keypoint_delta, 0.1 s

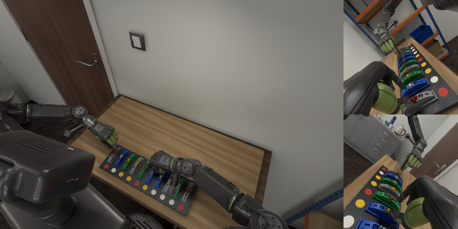R -90 784 380, -31 93 18, -82 -36 44, 9, tips 15 30 124, 15 64 126, 6 43 74, -10 41 66, -21 39 59. L -303 785 493, 31 93 -18, -83 36 42, 9, tips 15 -30 124, 15 -64 126, 6 -43 74, -10 -40 66, -21 -40 59. Base. Camera 883, -1 74 67, 100 1 0

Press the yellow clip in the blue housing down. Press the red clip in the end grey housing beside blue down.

R499501500492496504500499500t500500500i500500500m500500499r500500499l500500500 L495500503506497496498500500t500500500i500500500m500500500r500500500l500500500 B500500500
